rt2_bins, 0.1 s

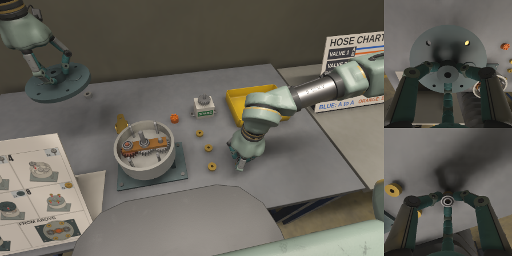R 357 -222 29, 0 0 -100, -87 -50 0, 24, tips 0 -20 146, 17 10 146, -17 9 146. L 589 274 260, 0 0 -100, 50 -87 0, 33, tips 0 25 145, 22 -13 146, -20 -12 146. Camera 101 -13 575, 60 -11 -79, -18 -98 0

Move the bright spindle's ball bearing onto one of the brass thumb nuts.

0 128 128 128 128 128 128 204 128 128 128 128 128 128 128 128 128 128 128 128 128 128 128 222 128 128 128 128 128 127 128 127 129
